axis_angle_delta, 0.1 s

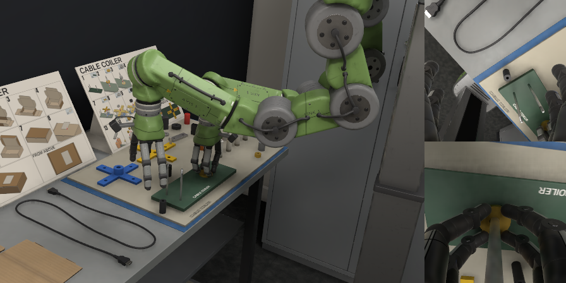R 417 17 43, 0 0 -100, 1 100 0, 10, tips 20 -11 146, 18 14 147, -18 14 146, -18 -15 147. L 455 299 159, 0 0 -100, 71 -71 0, 126, tips 18 74 147, 18 -74 147, -18 -74 147, -18 74 147. Base. Camera -95 1259 737, 34 -85 -41, -91 -40 7

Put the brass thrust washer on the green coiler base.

right position: 0.0 0.0 0.0; gripper: 0.0; thumb: -0.1 -0.2 -0.2; index: 0.0 -0.4 -0.3; middle: 0.0 -0.3 -0.3; ring: 0.0 0.4 -0.3
left position: 0.0 0.0 0.0
base: 0.0 0.0 0.0
